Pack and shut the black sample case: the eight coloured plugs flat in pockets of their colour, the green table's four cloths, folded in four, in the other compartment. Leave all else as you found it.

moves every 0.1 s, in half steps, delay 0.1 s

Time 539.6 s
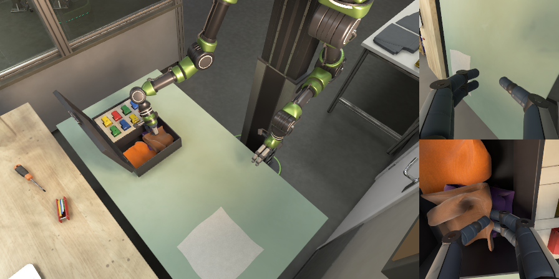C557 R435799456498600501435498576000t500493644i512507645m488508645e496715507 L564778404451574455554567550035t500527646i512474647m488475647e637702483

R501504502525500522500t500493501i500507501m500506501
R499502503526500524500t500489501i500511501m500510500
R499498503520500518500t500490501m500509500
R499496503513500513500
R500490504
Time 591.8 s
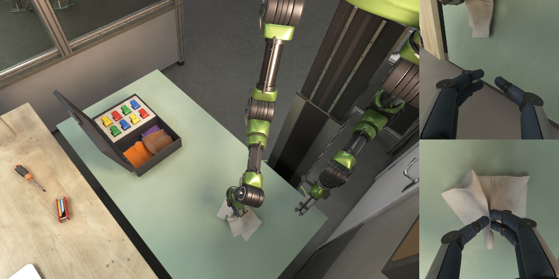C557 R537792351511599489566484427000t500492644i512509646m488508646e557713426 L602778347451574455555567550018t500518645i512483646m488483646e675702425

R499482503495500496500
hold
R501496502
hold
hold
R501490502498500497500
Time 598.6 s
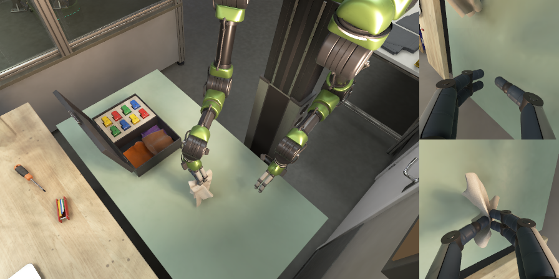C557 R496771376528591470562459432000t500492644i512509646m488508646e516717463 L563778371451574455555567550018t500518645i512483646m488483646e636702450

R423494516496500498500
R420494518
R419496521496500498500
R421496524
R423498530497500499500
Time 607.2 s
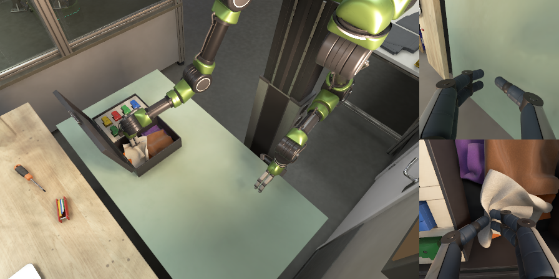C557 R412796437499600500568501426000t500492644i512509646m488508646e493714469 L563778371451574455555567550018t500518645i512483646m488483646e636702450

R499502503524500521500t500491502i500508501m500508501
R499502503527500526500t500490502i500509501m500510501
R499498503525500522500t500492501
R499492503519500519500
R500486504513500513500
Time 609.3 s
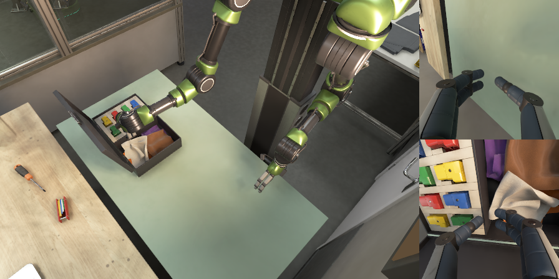C557 R408780441486598515566521428020t500481646i512518647m488518647e497715470 L563778371451574455555567550018t500518645i512483646m488483646e636702450

R514506480478522502500
R516510472472530503500
R519512470469536503500
R518510468468538501500t500499500i500501500
R518508468468540501500
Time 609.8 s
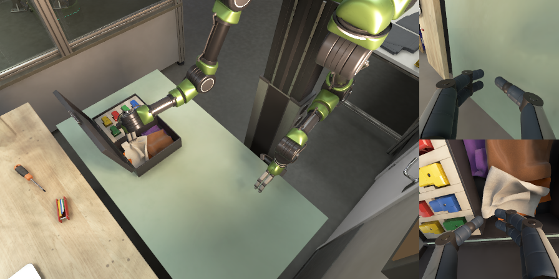C557 R410782437486599504554511417020t500481646i512518647m488518647e497715470 L563778371451574455555567550018t500518645i512483646m488483646e636702450

R518508468468542501500t500499500i500501500m500501500
R519508470469542500500t500499500
R518508473471542499500t500498500i500501500m500502500
R518506475473544498500t500499500
R518504475476544498500t500499500i500502500
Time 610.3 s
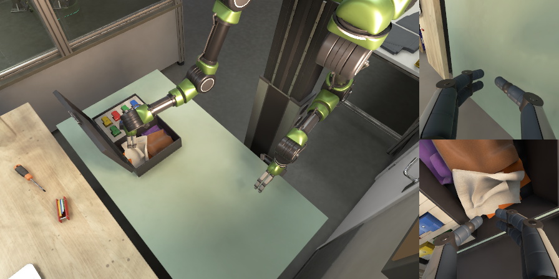C557 R413784430484598486528491404023t500479646i512519647m488519647e497715470 L563778371451574455555567550018t500518645i512483646m488483646e636702450

R516504476477546497500
R517504478477546497500t500499500i500502500m500502500
R518504480478546495500
R517504482480546494500t500498500
R518504484481546493500i500501500
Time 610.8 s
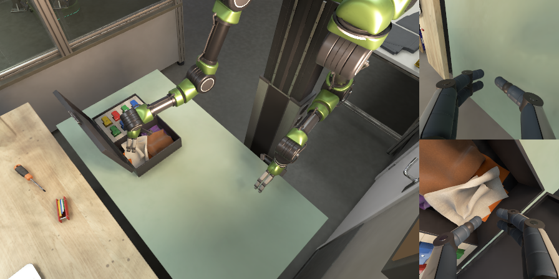C557 R416785425479595476496475403026t500478646i512521647m488521647e497715470 L563778371451574455555567550018t500518645i512483646m488483646e636702450

R520506486483546491500t500498500i500502500m500501500
R521506488485548490500
R522506489485548490500m500502500
R523506491487548489500
R524506493488548488500t500499500i500501500
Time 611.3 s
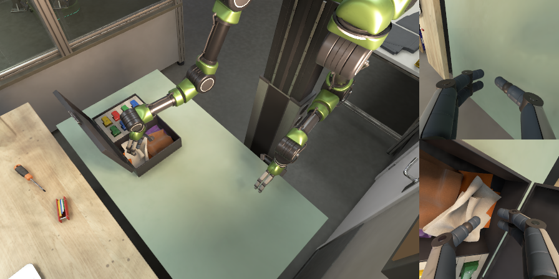C557 R420787421476593473464465414030t500476646i512523647m488523647e497715470 L563778371451574455555567550018t500518645i512483646m488483646e636702450

R525508494492548486500
R527508495493548485500t500498500i500502500m500501500
R528508497495548484500
R529508499497548483500
R532508499499548482500
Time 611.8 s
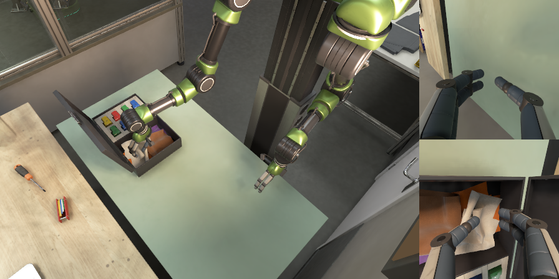C557 R425788420475594475434465434033t500474646i512525647m488524647e497715470 L563778371451574455555567550018t500518645i512483646m488483646e636702450

R533508501499546482500
R532508502500540484500
R525506503501530486500
R517504501501518490500
hold
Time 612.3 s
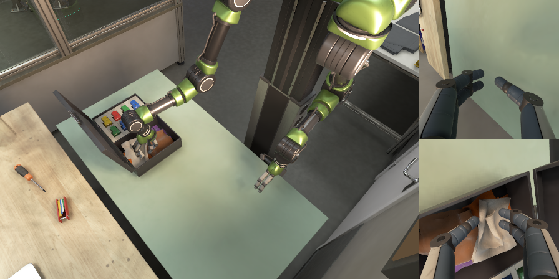C557 R431790420480596482414474457034t500474646i512525647m488524647e497715470 L563778371451574455555567550018t500518645i512483646m488483646e636702450

hold
hold
R501498502
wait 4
R501498502
hold
hold
R499510498504504495500t500503499i500497499m500497499
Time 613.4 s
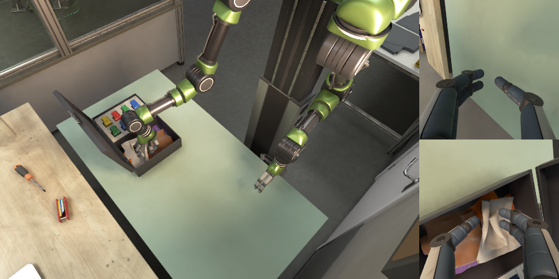C557 R432791420481597483411476460034t500474646i512525647m488524647e496715470 L563778371451574455555567550018t500518645i512483646m488483646e636702450

R495520496509508488500t500506499i500495499m500495499
R494530494513508483500t500501500i500499500m500499500
R494534494515506482500t500504499i500497499m500497499
R495534496516502483500t500502500i500497500m500498500
R498532497514500485500i500498500
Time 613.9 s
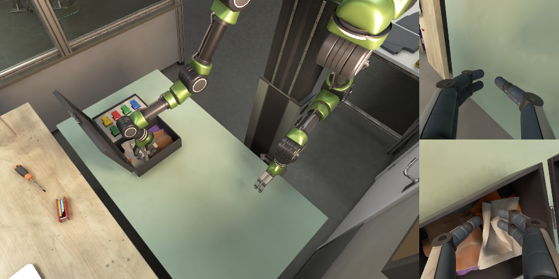C557 R431796419490599490408487463026t500478645i512522646m488521646e489711465 L563778371451574455555567550018t500518645i512483646m488483646e636702450

R499526498512500488500t500504499i500497500m500497500
R503520501510500489500t500501500i500499500m500499500
R503514501t500504499i500497499m500497499
R504508502t500498501i500500501m500501501
Rt500498501
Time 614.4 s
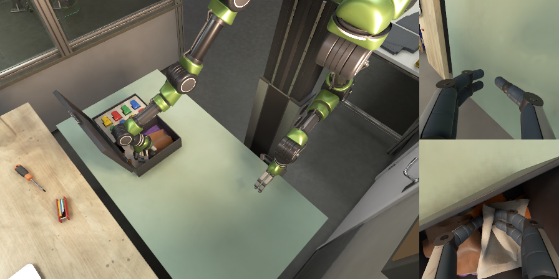C557 R431801419498600498408497462019t500482645i512518646m488518646e477702457 L563778371451574455555567550018t500518645i512483646m488483646e636702450

Ri500501501
hold
R501500502
Rt500499500
hold
hold
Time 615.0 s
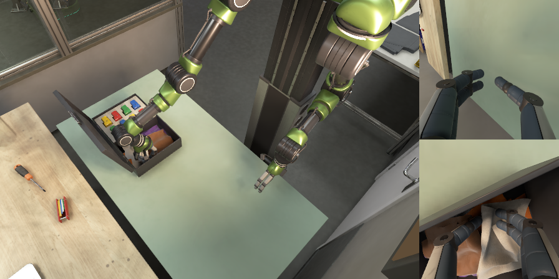C557 R431802419498600498408497462023t500479645i512519647m488520647e477702456 L563778371451574455555567550018t500518645i512483646m488483646e636702450

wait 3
Rt500503500i500497499m500496499
Rt500503499m500497499
Rt500505498i500495498m500495498
Rt500505499i500495499m500496499
hold
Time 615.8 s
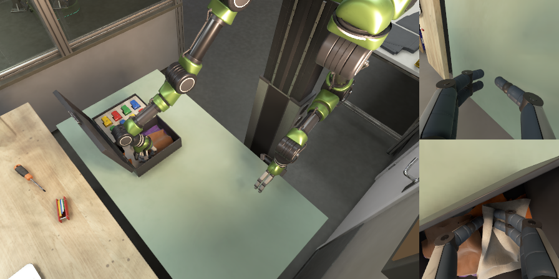C557 R431802419498600498408497462016t500483644i512516646m488516646e477702456 L563778371451574455555567550018t500518645i512483646m488483646e636702450

Rm500498500
Rt500502500i500498500m500497500
Ri500498500
Rt500502500
Ri500498500m500498500
Rt500502500i500498500m500498500
Ri500498500m500498500
Rt500502500i500498500m500498500
Rt500502499m500498499
Rt500502499i500498499
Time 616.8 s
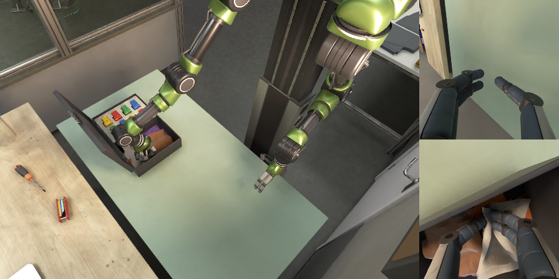C557 R431801419498600498408497462002t500490644i512509645m488509645e477702456 L563778371451574455555567550018t500518645i512483646m488483646e636702450

Ri500498500m500498500
Rt500501500
hold
Rt500501500
R503496501t500502500i500499500m500498500
R504490502498500504500
R505482504492500507500i500498499m500498499
R506472506488500512500t500502499
R508464509486500515500m500498499
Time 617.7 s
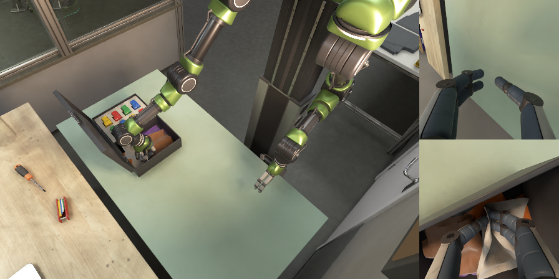C557 R431800419496600496408494462000t500491644i512508646m488507646e482706460 L563778371451574455555567550018t500518645i512483646m488483646e636702450

R508460509485500518500
R508460509484500519500
R505460509482500520500
R505462509481500519500
R505466509484500517500
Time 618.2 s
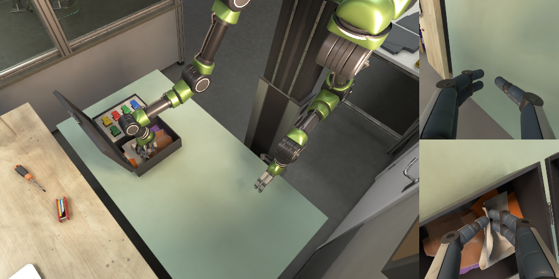C557 R431793421484598486409480463000t500491644i512507645m488508646e493714468 L563778372451574455555567550018t500518645i512483646m488483646e636702450

R506474506487500513500
hold
hold
hold
hold
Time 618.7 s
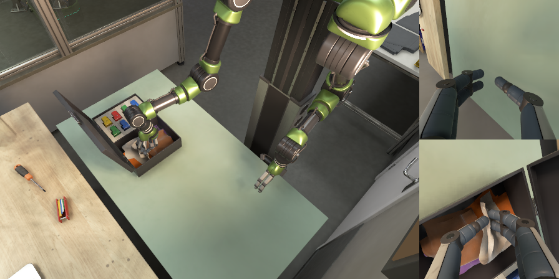C557 R432788421476595478411470465000t500491644i512507645m488508646e501717474 L563778372451574455555567550018t500518645i512483646m488483646e636702450

hold
hold
R501486506497500507500
R499470510493498511500
R500450516485496518500
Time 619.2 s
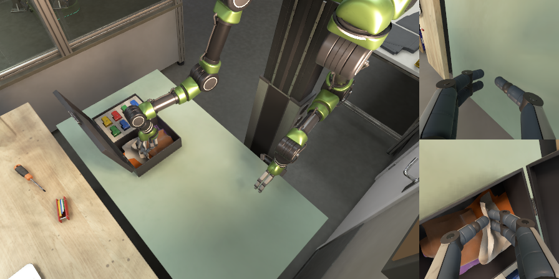C557 R432788421476594478411469465000t500491644i512507645m488508646e501717474 L563778371451574455555567550018t500518645i512483646m488483646e636702450

R501434518481496523500
R505424520477496528500
R508418516476496531500
R511418514480496529500
R515418510481494526500
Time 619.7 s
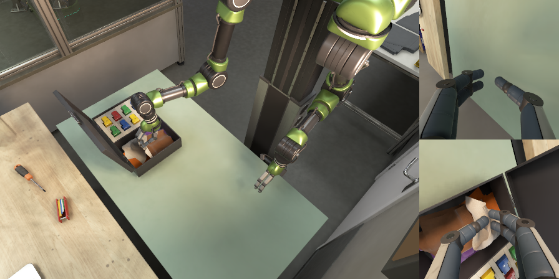C557 R431775424462586466419451468000t500491644i512507645m488508646e512720482 L563778372451574455555567550018t500518645i512483646m488483646e636702450

R518418506484494524500
R522418501484494524500
R524420497485494525500
R527422491485494525500
R535426484488492523500
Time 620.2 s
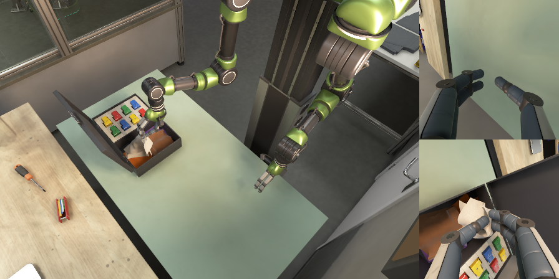C557 R435757425448572454431433472000t500491644i512507645m488508646e525721490 L563778371451574455555567550018t500518645i512483646m488483646e636702450

R541432475493492519500
R549440468495494515500
R552448462497494514500
R557456459498494513500
R560462457498494513500
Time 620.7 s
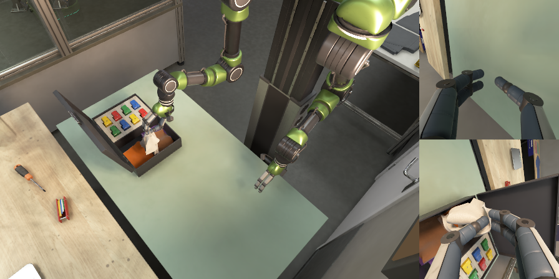C557 R443745420443563448441424473000t500491644i512507645m488508646e530721493 L563778372451574455555567550018t500518645i512483646m488483646e636702450

R565468456497494511500
R568476454497494511500
R570482453499494510500
R570488453502494508500
R571492455504494507500
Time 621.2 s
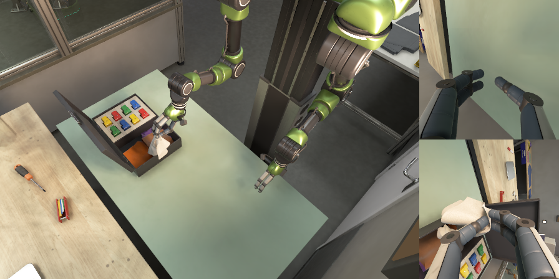C557 R455738410440558445448419471000t500491644i512507645m488508646e532720498 L563778372451574455555567550018t500518645i512483646m488483646e636702450

R571494455505494504500
R571494455505494504500
R569496456505494504500
R562498463
R549500473504496502500
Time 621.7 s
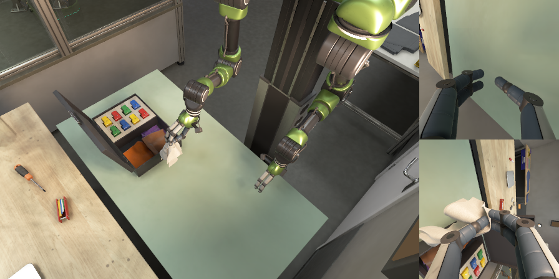C557 R469737401439557445453418467000t500491644i512507645m488508646e529720499 L563778372451574455555567550018t500518645i512483646m488483646e636702450

R532498483
hold
R505498497
hold
hold
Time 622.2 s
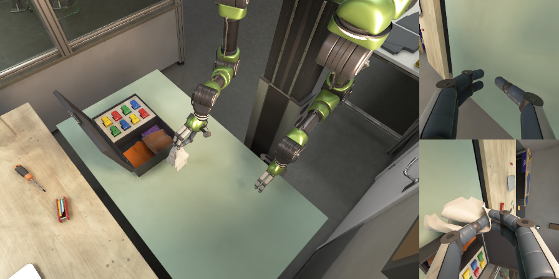C557 R476737397440558445454418465000t500491644i512507645m488508646e527721498 L563778371451574455555567550018t500518645i512483646m488483646e636702450

hold
hold
R500500500
hold
hold
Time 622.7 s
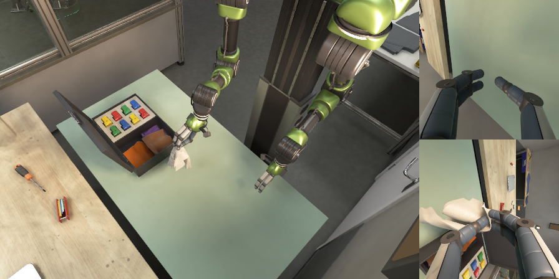C557 R476737397440558445454418465000t500491644i512507645m488508646e527721498 L563778372451574455555567550018t500518645i512483646m488483646e636702450

R500500500
hold
hold
hold
hold
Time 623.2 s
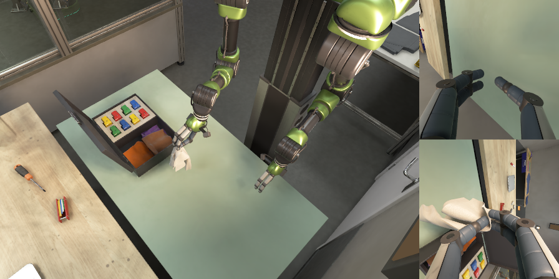C557 R476737397440558445454418465000t500491644i512507645m488508646e527721498 L563778372451574455555567550018t500518645i512483646m488483646e636702450

hold
hold
hold
hold
hold
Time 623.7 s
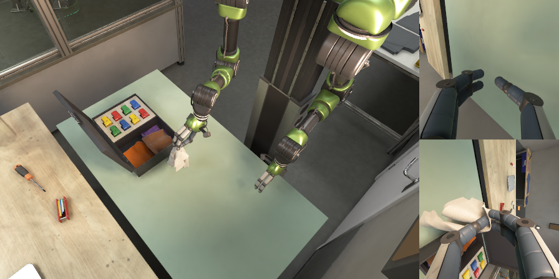C557 R476737397440558445454418465000t500491644i512507645m488508646e527721498 L563778372451574455555567550018t500518645i512483646m488483646e636702450

hold
hold
hold
hold
hold
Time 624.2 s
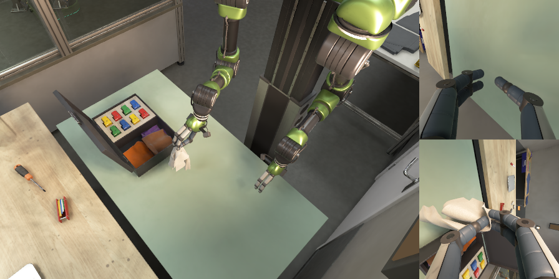C557 R476737397440558445454418465000t500491644i512507645m488508646e527721498 L563778372451574455555567550018t500518645i512483646m488483646e636702450

hold
hold
hold
hold
hold
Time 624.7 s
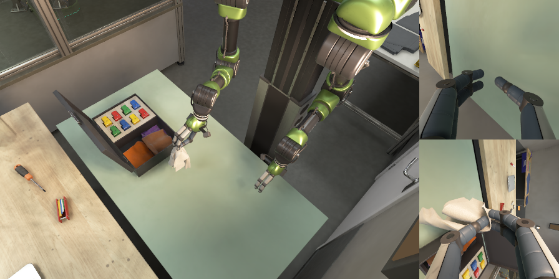C557 R476737397440558445454418465000t500491644i512507645m488508646e527721498 L563778372451574455555567550018t500518645i512483646m488483646e636702450

hold
hold
hold
hold
hold
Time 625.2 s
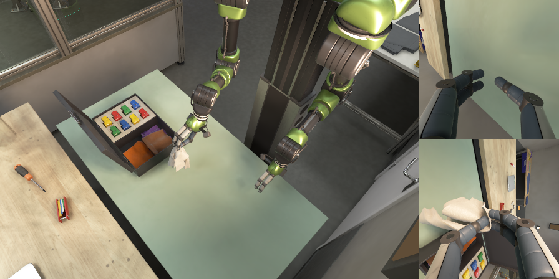C557 R476737397440558445454418465000t500491644i512507645m488508646e527721498 L563778372451574455555567550018t500518645i512483646m488483646e636702450

hold
hold
hold
hold
hold
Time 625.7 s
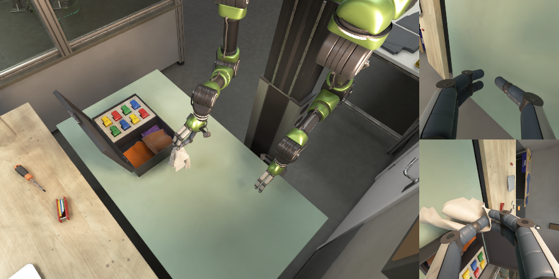C557 R476737397440558445454418465000t500491644i512507645m488508646e527721498 L563778372451574455555567550018t500518645i512483646m488483646e636702450

hold
hold
hold
hold
hold
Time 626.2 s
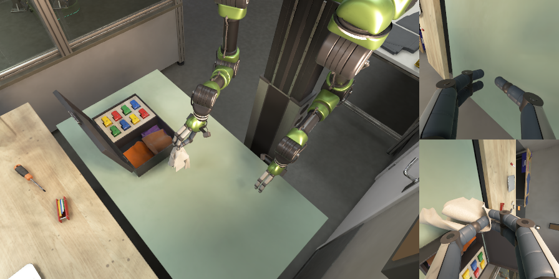C557 R476737397440558445454418465000t500491644i512507645m488508646e527721498 L563778372451574455555567550018t500518645i512483646m488483646e636702450

hold
hold
R500500500497502499500
R506498494495506496500
R513498487490510492500
R523496477483516484500
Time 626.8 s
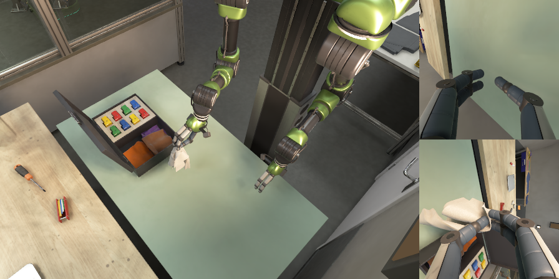C557 R476737396439558445453418467000t500491644i512507645m488508646e527721498 L563778372451574455555567550018t500518645i512483646m488483646e636702450

R530496468476522479500
R535496460471524475500
R537496457470526474500
R537496457469526472500
R537496457469528472500
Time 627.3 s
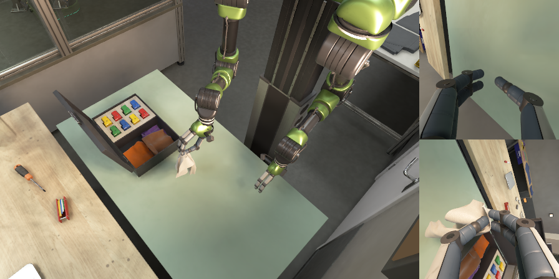C557 R482736389439557445437423489000t500491644i512507645m488508646e526721496 L563778371451574455555567550018t500518645i512483646m488483646e636702450

R537496457469528472500
R538498454470528474500
R538498454470526474500
R537500452468526475500
R537498452467526473500
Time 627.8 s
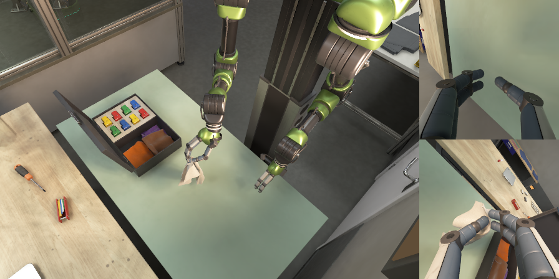C557 R489736380439557445425437518000t500491644i512507645m488508646e525721494 L563778371451574455555567550018t500518645i512483646m488483646e636702450

R537500452467526473500i500498500
R537500449469526472500
R540500446472526473500
R540502443472528473500
R539504441472528473500
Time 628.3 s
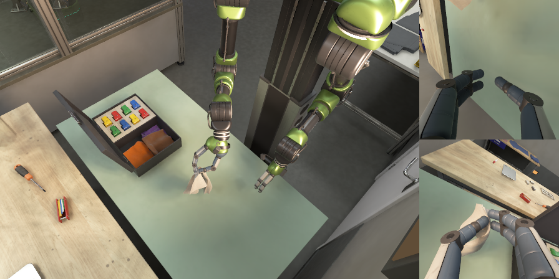C557 R497736369439557445421458544000t500491644i512507646m488508646e524721491 L563778372451574455555567550018t500518645i512483646m488483646e636702450

R540504438469528472500
R540506438469526472500
R542506437469526472500
R540508438472524473500
R533506447476522475500
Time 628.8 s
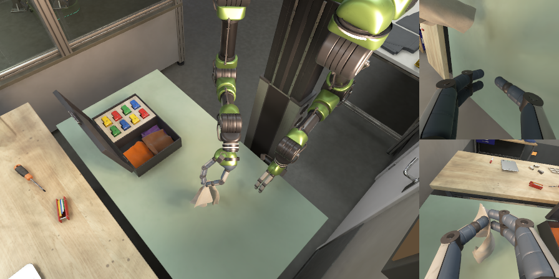C557 R505737356439557445426485566000t500491644i512507646m488508646e524721484 L563778371451574455555567550018t500518645i512483646m488483646e636702450

R526506458481518481500
R517502474487510487500
hold
R503500498
hold
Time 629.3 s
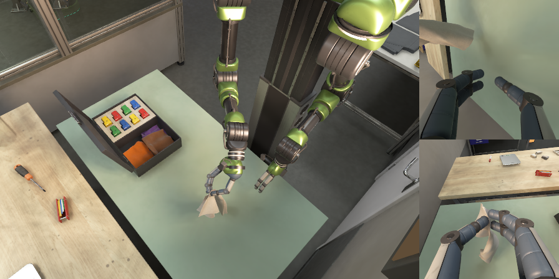C557 R509738349440558445432500573000t500491644i512507646m488508646e525720478 L563778371451574455555567550018t500518645i512483646m488483646e636702450

hold
hold
hold
hold
hold
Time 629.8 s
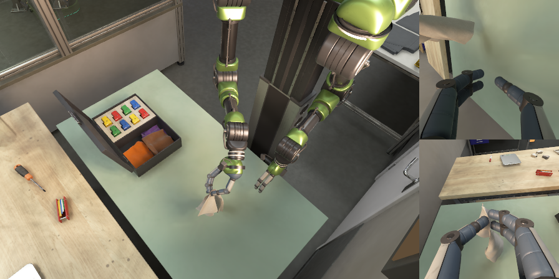C557 R509739349440558444432500573000t500491644i512507646m488508646e525720478 L563778371451574455555567550018t500518645i512483646m488483646e636702450

hold
hold
hold
hold
hold
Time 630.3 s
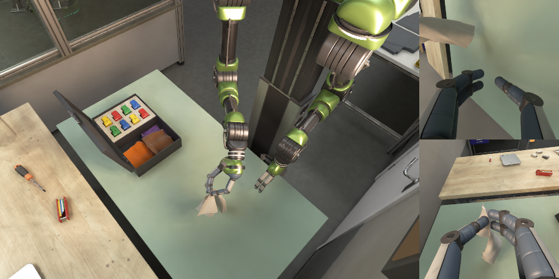C557 R509739349440558444432500573000t500491644i512507646m488508646e525720478 L563778371451574455555567550018t500518645i512483646m488483646e636702450

hold
hold
hold
hold
hold
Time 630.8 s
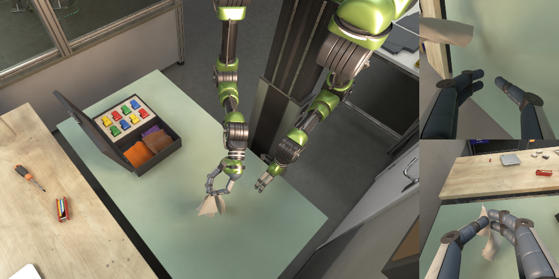C557 R509739349440558445432500573000t500491644i512507646m488508646e525720478 L563778371451574455555567550018t500518645i512483646m488483646e636702450

hold
hold
hold
hold
hold
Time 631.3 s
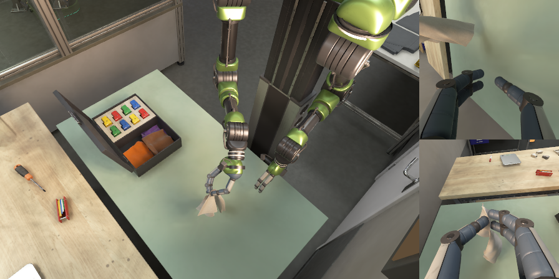C557 R509739349440558445432500573000t500491644i512507646m488508646e525720478 L563778371451574455555567550018t500518645i512483646m488483646e636702450

hold
hold
hold
hold
hold
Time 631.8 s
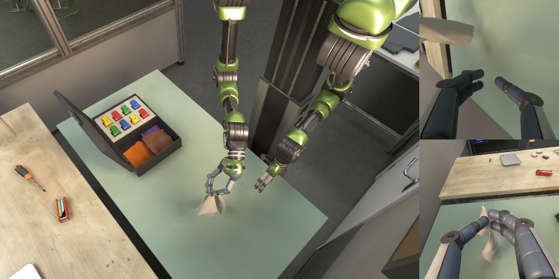C557 R509739349440558445432500573000t500491644i512507646m488508646e525720478 L563778371451574455555567550018t500518645i512483646m488483646e636702450

hold
hold
hold
hold
hold
hold
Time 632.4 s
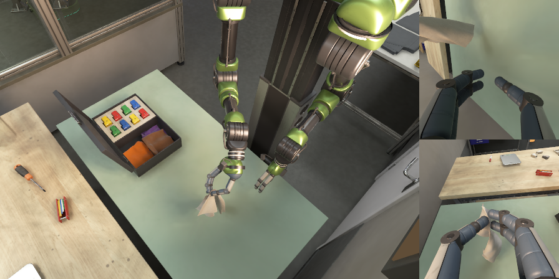C557 R509739349440558445432500573000t500491644i512507646m488508646e525720478 L563778371451574455555567550018t500518645i512483646m488483646e636702450

hold
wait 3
R499510503498502497500
R499526505495502491500
R496546509491502482500
R493560516488502472500
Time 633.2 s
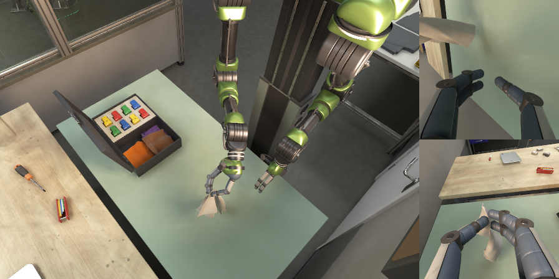C557 R509741350441559444433503574000t500491644i512507646m488508646e525720479 L563778371451574455555567550018t500518645i512483646m488483646e636702450

R490566527488504465500
R485564537490504460500
R481558546491504459500
R478554553492506460500
R476550557494508459500
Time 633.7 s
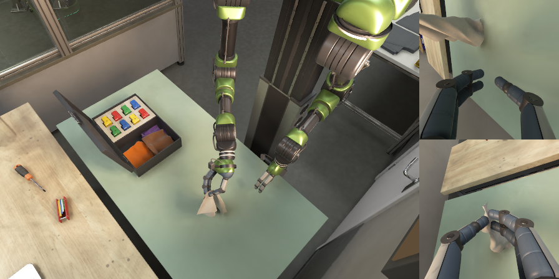C557 R507754356456568441438525574000t500491644i512507646m488508646e524721487 L563778371451574455555567550018t500518645i512483646m488483646e636702450

R473548556496510458500
R470546555497514457500
R469544554502516457500
R469544554504520456500
R467542553506520456500
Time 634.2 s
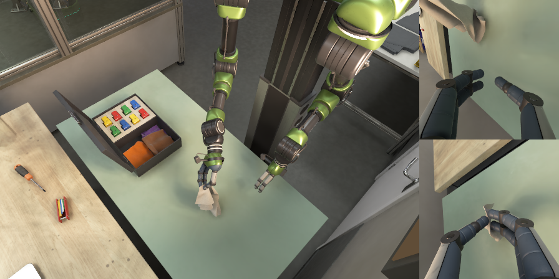C557 R502764367473577442455542578000t500491644i512507646m488508646e525721496 L563778372451574455555567550018t500518645i512483646m488483646e636702450

R467542553506520456500
R465538554506520456500
R463536555506520456500
R464534557506522456500
R462532558507524461500
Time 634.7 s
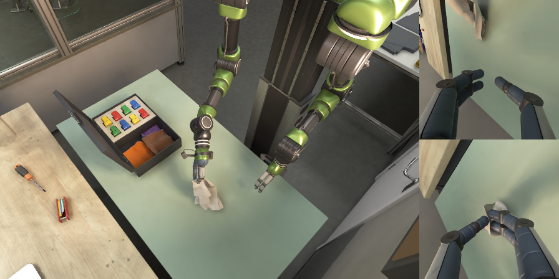C557 R495772378490585448481549585000t500491644i512507646m488508646e528720500 L563778371451574455555567550018t500518645i512483646m488483646e636702450

R463530559509528464500
R462530560512530469500
R461528563513532471500
R459526564514532473500
R459524564514532473500
